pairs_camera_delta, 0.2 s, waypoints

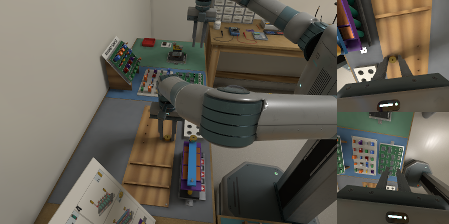R 147 -339 1038, -3 75 66, 99 10 -6, 28. L -5 103 864, -3 74 67, -99 -9 6, 37. Base. Camera 669, 3 -75 -67

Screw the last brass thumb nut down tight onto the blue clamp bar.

R: position x=+0 y=+0 z=+0 | L: position x=+0 y=+0 z=+0 grip=-23 | base forward=+0 left=+0 turn_left=+0.0
